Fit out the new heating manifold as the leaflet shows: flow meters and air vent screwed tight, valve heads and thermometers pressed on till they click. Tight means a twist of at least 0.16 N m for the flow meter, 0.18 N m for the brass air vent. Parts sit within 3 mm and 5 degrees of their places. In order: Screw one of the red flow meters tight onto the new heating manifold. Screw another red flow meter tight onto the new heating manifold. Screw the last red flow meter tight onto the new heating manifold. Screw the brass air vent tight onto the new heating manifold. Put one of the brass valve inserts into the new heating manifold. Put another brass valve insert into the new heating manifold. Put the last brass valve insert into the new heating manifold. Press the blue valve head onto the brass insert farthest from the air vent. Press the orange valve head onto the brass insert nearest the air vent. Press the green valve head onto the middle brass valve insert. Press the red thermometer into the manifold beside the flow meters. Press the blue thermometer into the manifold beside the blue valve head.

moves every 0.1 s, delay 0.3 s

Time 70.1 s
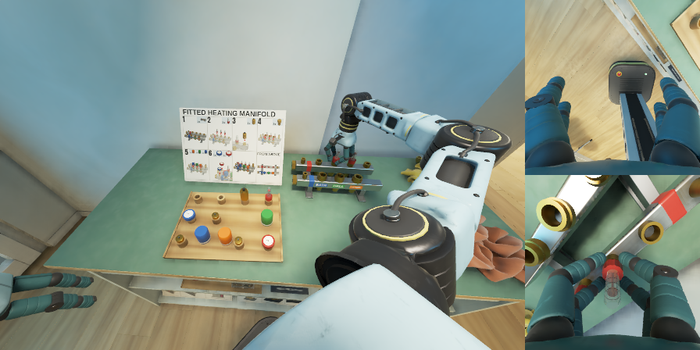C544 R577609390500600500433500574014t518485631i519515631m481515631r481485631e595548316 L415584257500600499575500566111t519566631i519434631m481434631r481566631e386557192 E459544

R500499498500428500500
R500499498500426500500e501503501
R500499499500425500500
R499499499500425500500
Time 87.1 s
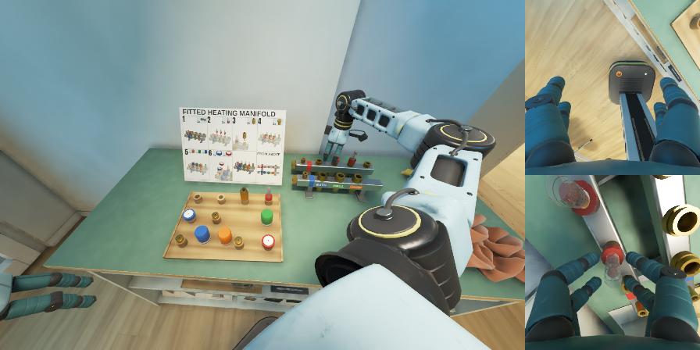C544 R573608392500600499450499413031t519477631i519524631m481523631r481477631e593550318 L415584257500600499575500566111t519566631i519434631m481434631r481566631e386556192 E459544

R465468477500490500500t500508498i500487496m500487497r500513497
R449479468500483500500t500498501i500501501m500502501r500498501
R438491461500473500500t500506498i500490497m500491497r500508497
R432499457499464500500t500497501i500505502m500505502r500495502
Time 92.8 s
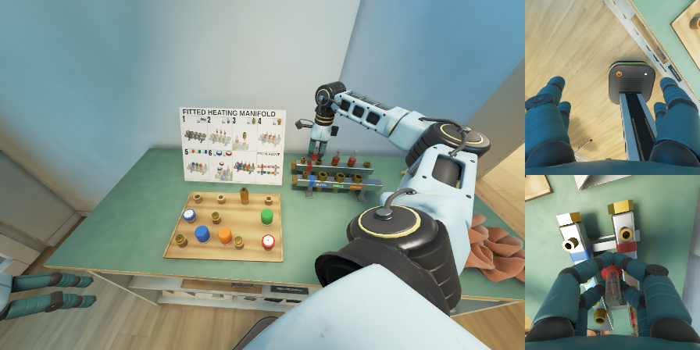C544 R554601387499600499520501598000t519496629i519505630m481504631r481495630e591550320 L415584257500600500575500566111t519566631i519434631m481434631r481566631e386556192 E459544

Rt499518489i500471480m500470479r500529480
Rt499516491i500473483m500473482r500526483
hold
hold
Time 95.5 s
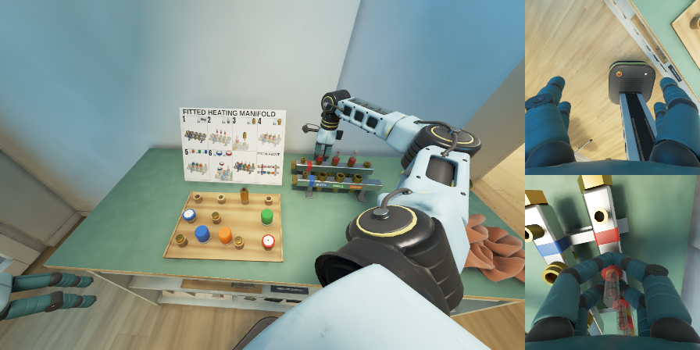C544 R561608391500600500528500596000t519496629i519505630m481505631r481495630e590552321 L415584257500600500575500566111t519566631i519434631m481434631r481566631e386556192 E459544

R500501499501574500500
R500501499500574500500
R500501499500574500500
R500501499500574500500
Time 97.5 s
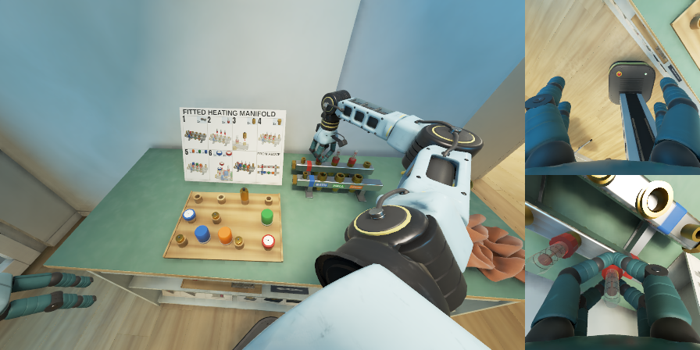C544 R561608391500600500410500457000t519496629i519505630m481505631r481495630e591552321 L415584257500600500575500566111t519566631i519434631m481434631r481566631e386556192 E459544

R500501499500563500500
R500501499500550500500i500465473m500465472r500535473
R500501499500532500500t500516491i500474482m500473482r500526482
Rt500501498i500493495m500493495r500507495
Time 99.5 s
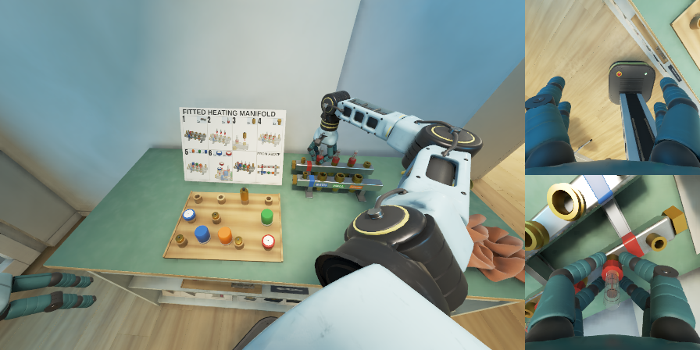C544 R561609391500600500418500558014t518485631i519515631m481515631r481485631e591552321 L415584257500600499575500566111t519566631i519434631m481434631r481566631e386556192 E459544

R500498499500426500500
R500498499500425500500
R500498498500425500500
R500499498500425500500
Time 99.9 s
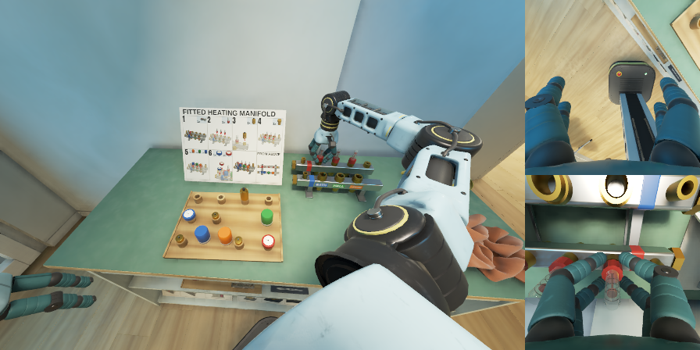C544 R561609391500600500400500504014t518485631i519515631m481515631r481485631e591552321 L415584257500600499575500566111t519566631i519434631m481434631r481566631e386556192 E459544

R500499498500425500500
R500499499500425500500
R500499499500425500500
R500499499500425500500
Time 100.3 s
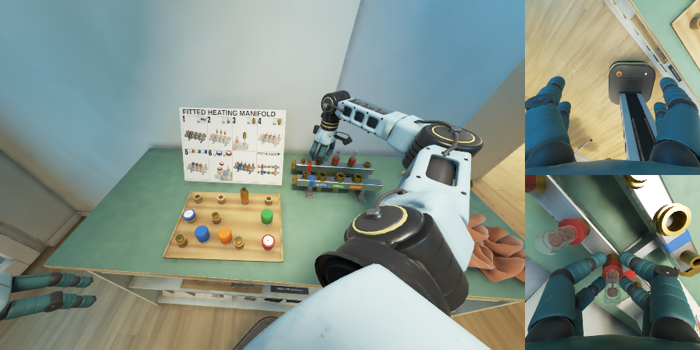C544 R561609391500600500437500423014t518485631i519515631m481515631r481485631e591551321 L415584257500600499575500566111t519566631i519434631m481434631r481566631e386556192 E459544

R500499498500425500500
R500499498500424500500
R500499499500424501500
R500499499500424501500
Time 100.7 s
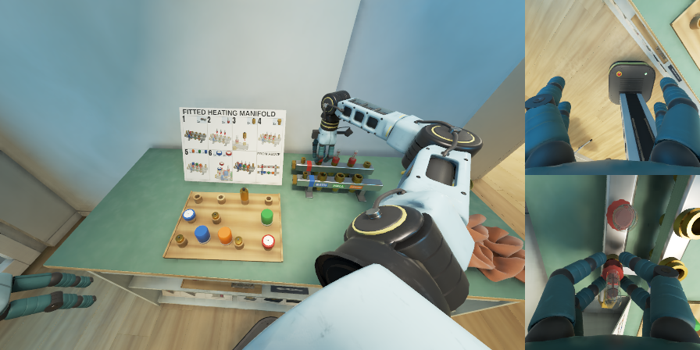C544 R561609391500600500503500400014t518485631i519515631m481515631r481485631e591551321 L415584257500600499575500566111t519566631i519434631m481434631r481566631e386556192 E459544

R500499499500425500500
R500499498500425500500
R500499498500425500500
R500499498500425500500
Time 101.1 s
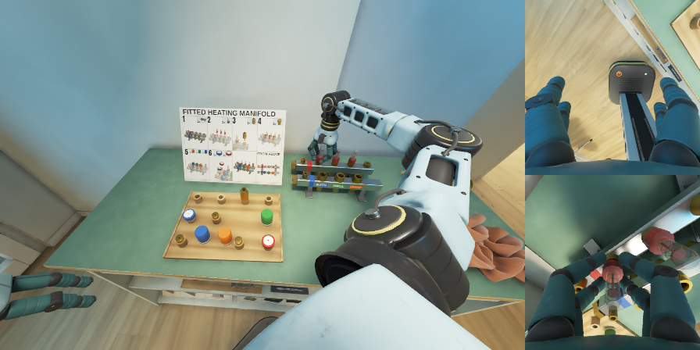C544 R561609391500600500582500443014t518485631i519515631m481515631r481485631e591551321 L415584257500600499575500566111t519566631i519434631m481434631r481566631e386556192 E459544

R500499499500425500500
R500499499500425501500
R500498499500425501500
R500498499500424501500
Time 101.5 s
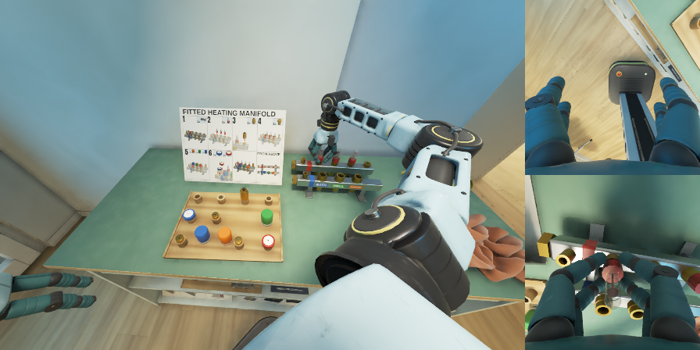C544 R561609391500600500598500521014t518485631i519515631m481515631r481485631e591551321 L415584257500600499575500566111t519566631i519434631m481434631r481566631e386556192 E459544

R500498499500424500500
R500499498500426500500t500505500i500495500m500495500r500505500
R500499498500436500500
R500499498500449500500t500505500m500495500r500505500
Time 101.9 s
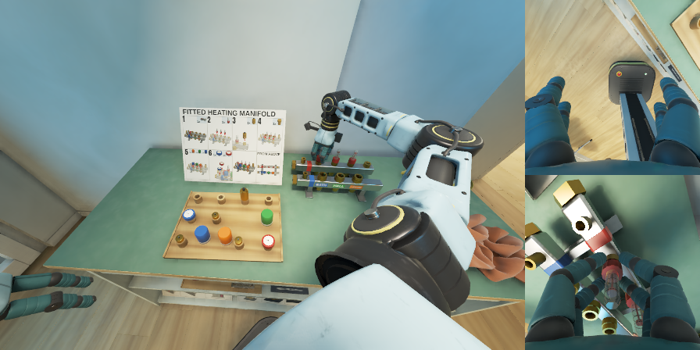C544 R561609391500600500551500586014t518485631i519515631m481515631r481485631e591551321 L415584257500600499575500566111t519566631i519434631m481434631r481566631e386556192 E459544

R500499499500468500500t500506500i500495500m500495500r500505500
R500499499500483500500t500505500i500495500m500495500r500505500
Rt500505500m500495500r500505500
Rm500500499r500500499
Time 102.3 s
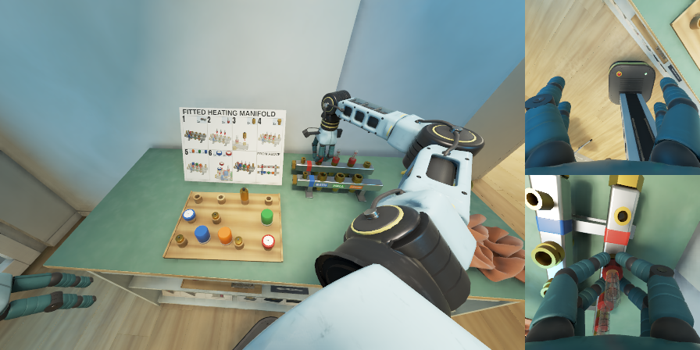C544 R561609391500600500491500600005t518490631i519511631m481511631r481489631e591551320 L415584257500600499575500566111t519566631i519434631m481434631r481566631e386556192 E459544

Rt500511494i500486493m500485492r500515492
Rt500521488i500471482m500470481r500530481
R500500499500502500500t500527481i500463471m500462471r500539471
R500499498500512500500t500521487i500470480m500470480r500530480
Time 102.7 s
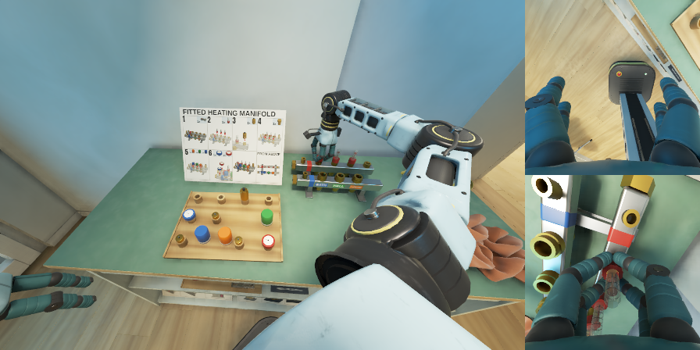C544 R561609391500600500476500597000t519493632i519508632m481509632r481491632e591551321 L415584257500600500575500566111t519566631i519434631m481434631r481566631e386556192 E459544

R500499498500525500500t499518490i500473484m500474484r500526484
R500499498500543500500i500473483
R500499498500558500500
R500499499500568500500t500519489i500472482m500472482r500528482
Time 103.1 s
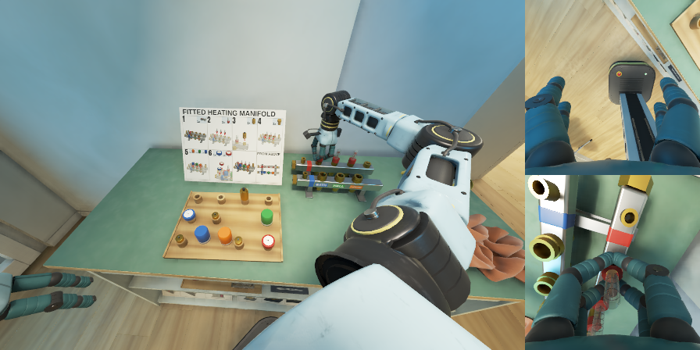C544 R561609391500600500482500598000t519496630i519506630m481505630r481495630e591551321 L415584257500600499575500566111t519566631i519434631m481434631r481566631e386556192 E459544

R500499499500573500500t500521487i500469478m500469478r500531478
R500499499500575499500t500524485i500466475m500466475r500534475
R500499499501575499500t499524484i500465473m500465473r500535473
R500499499501575499500
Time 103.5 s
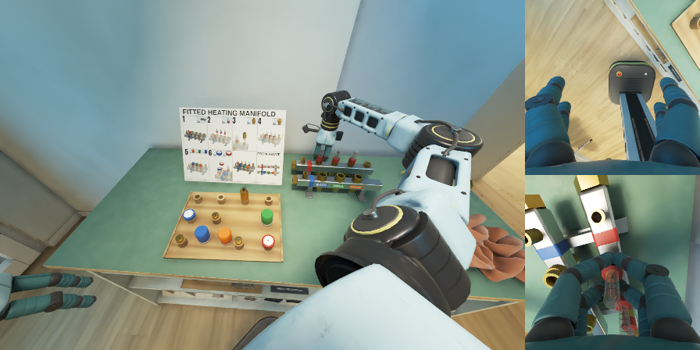C544 R561609391500600499542501591000t519496630i519506630m481505630r481495630e591551321 L415584257500600499575500566111t519566631i519434631m481434631r481566631e386556192 E459544

R500499499501575500500t499524484
R500499499501575500500
R500499499500576500500
R500499499500576500500
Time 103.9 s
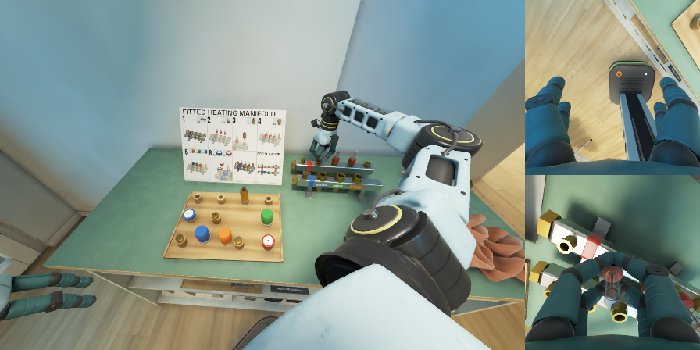C544 R561609391500600500595500531000t519496630i519506630m481505630r481495630e591551321 L415584257500600499575500566111t519566631i519434631m481434631r481566631e386556192 E459544

R500499499500576500500
R500499499500575499500
R500499499500575499500
R500499499500575499500
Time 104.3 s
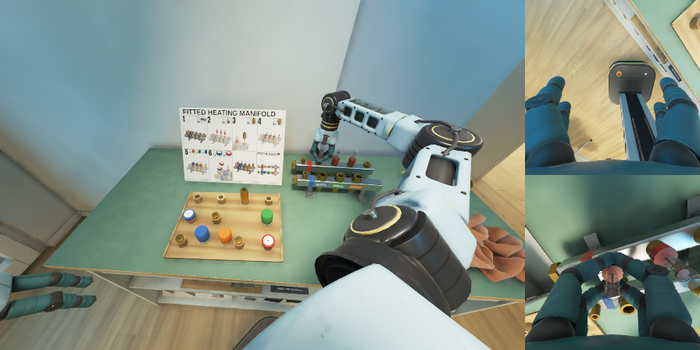C544 R561609391500600500592500461000t519497630i519506630m481505630r481495630e591551321 L415584257500600499575500566111t519566631i519434631m481434631r481566631e386556192 E459544

R500499499500576500500
R500499499501576500500
R500499499500576500500
R500499499500575499500
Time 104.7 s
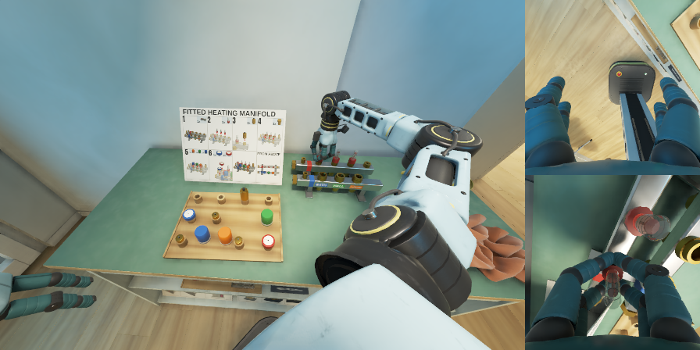C544 R561609391500600500534500406000t519497630i519506630m481505630r481496630e591551321 L415584257500600499575500566111t519566631i519434631m481434631r481566631e386556192 E459544

R500499499500575500500
R500499499500575499500
R500499499500575500500
R500499499500576500500
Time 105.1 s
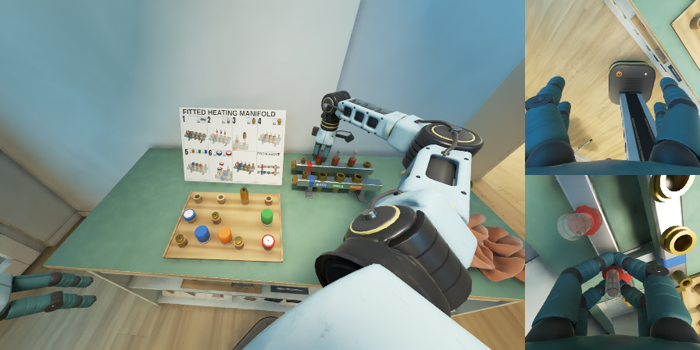C544 R561609391500600500445500416000t519497630i519506630m481505630r481496630e591551321 L415584257500600499575500566111t519566631i519434631m481434631r481566631e386556192 E459544

R500499499500576500500
R500499499500576500500
R500499499500573500500
R500499499500564500500
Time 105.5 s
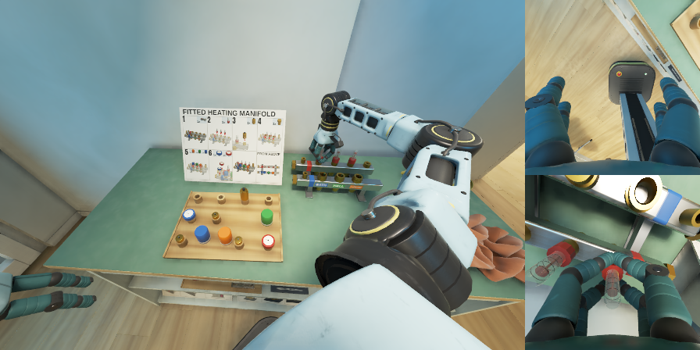C544 R561609391500600500404500473000t519497630i519506630m481505630r481496630e591551321 L415584257500600499575500566111t519566631i519434631m481434631r481566631e386556192 E459544

R500499499500551500500
R500499498500533500500t499516489i500473482m500474482r500526482
Rt500501497i500492495m500493495r500507495
Rt500490500i500507500m500508500r500492500
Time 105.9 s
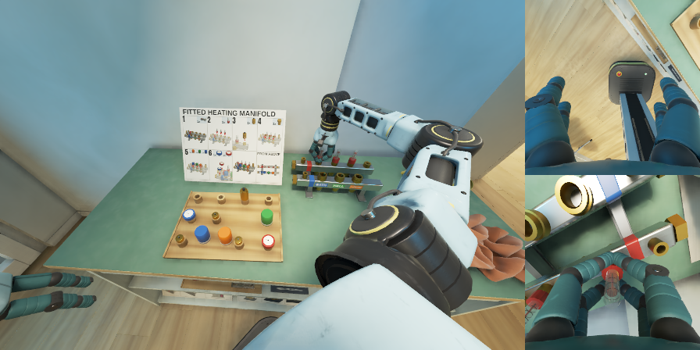C544 R561609391500600500413500550000t519497630i519506630m481505630r481496630e591551321 L415584257500600499575500566111t519566631i519434631m481434631r481566631e386556192 E459544

Rt500490501i500509501m500509501r500490501
hold
Rt499495501i500508501m500506501r500491502
R500499499i500503501r500496501
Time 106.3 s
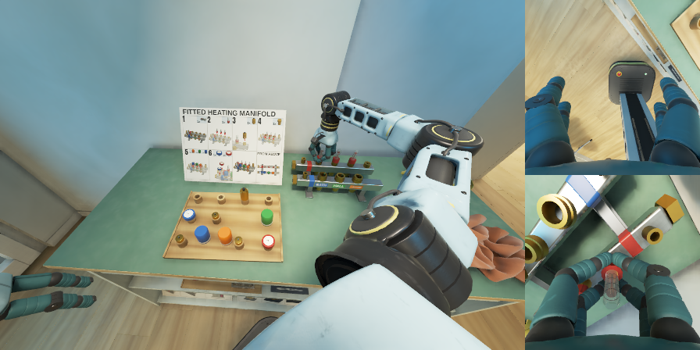C544 R561609391500600500431500573000t519492629i519507630m481508630r481493629e591551320 L415584257500600499575500566111t519566631i519434631m481434631r481566631e386556192 E459544

Ri500501500m500501500
R500499499500496500500r500501500
R500499499500492500500r500501500
R500499498500489500500t500501500
